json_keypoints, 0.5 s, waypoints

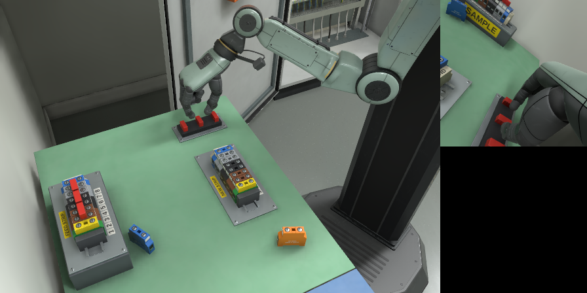R 401 -390 61, 7 -3 -100, 92 -39 8, 13, tips 20 34 148, 21 79 149, 8 53 89, -13 48 79. Base. Camera 975 227 794, -51 -48 -72, -69 73 0
{"arm": {"points": [392.5, -386.3, 180.2, 385.7, -383.5, 59.3, 415.9, -396.3, 61.8], "thumb": [19.7, 33.7, 147.9], "index": [20.7, 78.6, 149.2], "middle": [8.3, 52.8, 89.0], "ring": [-13.3, 48.3, 79.1]}, "base": [0.0, 0.0, 0.000]}

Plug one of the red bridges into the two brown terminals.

{"arm": {"points": [392.1, -385.9, 169.9, 389.4, -385.2, 49.2, 412.8, -395.2, 51.3], "thumb": [20.1, 40.8, 147.5], "index": [21.4, 72.0, 148.6], "middle": [7.3, 52.8, 88.6], "ring": [-13.3, 48.0, 79.5]}, "base": [-0.1, 0.0, 0.000]}
